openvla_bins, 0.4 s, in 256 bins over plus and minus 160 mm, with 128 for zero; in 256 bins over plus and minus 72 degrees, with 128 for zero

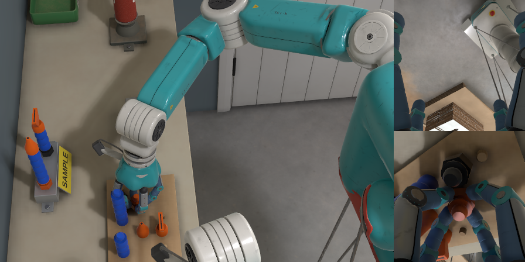R -119 139 1237, -10 72 69, 94 -16 31, 22, tips 0 -16 123, 19 0 123, 0 19 123, -15 0 122. L 28 258 873, 0 59 81, -25 -78 57, 126, tips 0 73 123, 73 0 123, 0 -73 123, -73 0 123. Base. Camera 1965, 0 -59 -81

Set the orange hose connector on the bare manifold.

130 91 120 137 95 85 14 128 126 129 131 128 130 129 131 130 125 128 131 128 128 128 128 128 128 255 128 128 128 128 128 128 128 128 128 128 128 128 128 128 128
